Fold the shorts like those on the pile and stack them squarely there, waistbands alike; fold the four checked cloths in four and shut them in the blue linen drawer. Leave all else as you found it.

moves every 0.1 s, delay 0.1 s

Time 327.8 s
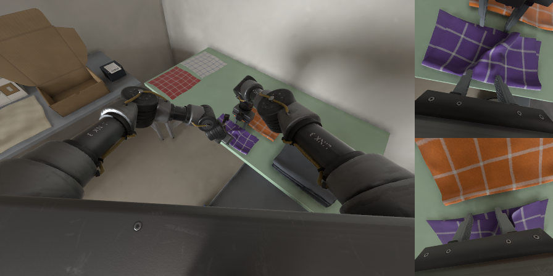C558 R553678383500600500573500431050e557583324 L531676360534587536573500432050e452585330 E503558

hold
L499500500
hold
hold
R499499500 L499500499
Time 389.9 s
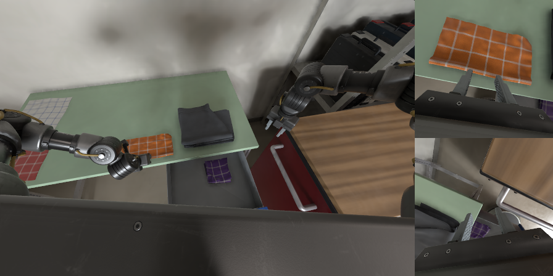C558 R584649351499600504575503434051e625552313 L425671328489584553598500519050e373578304 E503558

hold
hold
hold
L501500500
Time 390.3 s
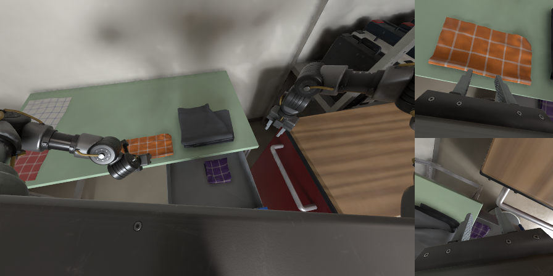C558 R583649351499600504575504434051e625552313 L425671328489584553598500519050e372578304 E503558

hold
R499500500 L502500501500501500500 B500500502
R498500501 B500500504
R497500502500499500500 L501500501 B500500505
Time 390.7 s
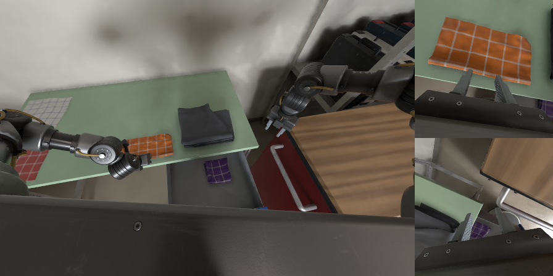C558 R583649351499600504575503434051e625552313 L425671328490584553598500519050e373578304 E503558

R497500502 L501500501 B500500506
R497500501 L503500503500501500500 B500500507
R497500501 L505500503 B500500508
R498500501500499500500 L506500504500501500500 B500500509
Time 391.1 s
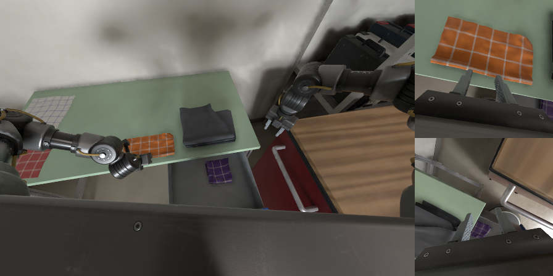C558 R582649352499600504575503434051e624552314 L426672328490584553598500518050e373578305 E503558

R498500501 L506500504500502500500e507498508 B500500510
R497499501 L507500505500502500500e507498508 B500500511
R497499502 L508500505500502500500 B500500512
R498499502 L509500506500502500500 B500500513
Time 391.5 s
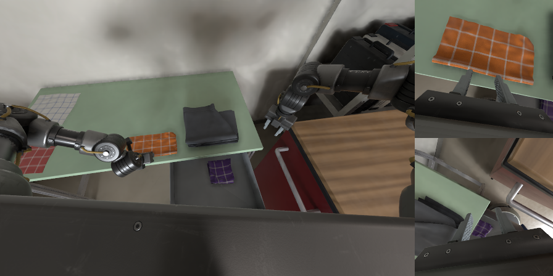C558 R581649353499600504576503435051e623552314 L428671330491584554599500516050e376578308 E503558

R498501501500499500500 L510500506500503500500 B500500514
R498500501 L511499507500503500500 B500500515
R498500501 L511499507500503500500 B500500516
R498500501 L512500508500503500500 B500500517
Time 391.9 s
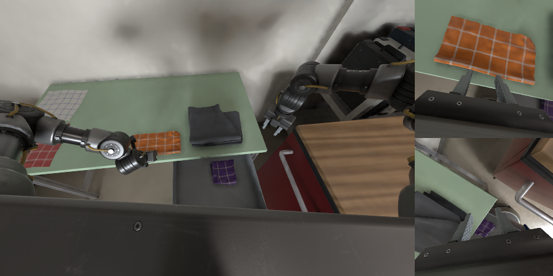C558 R580649353499600504577503436051e622553315 L432672332493584554599500512050e379578310 E503558

R498500501 L513500508500503500500 B500500518
R498500501 L514500508500504500500 B500500518
R498499501500499500500 L515500509500504500500 B500500519
R498500501 L516500509500504500500 B500500520
